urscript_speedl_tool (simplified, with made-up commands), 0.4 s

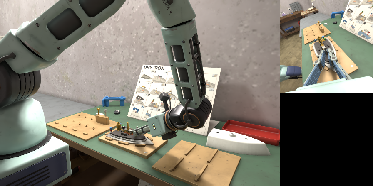R -7 308 680, -54 50 68, 78 0 62, 12. Base. Camera 1204, 0 23 97, 100 2 0

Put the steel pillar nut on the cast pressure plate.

speedl(in_tool([-0.001, 0.000, 0.000, 0.01, -0.01, 0.01]), a=5)
rq_move(206)
set_base([0.000, 0.000, 0.000])
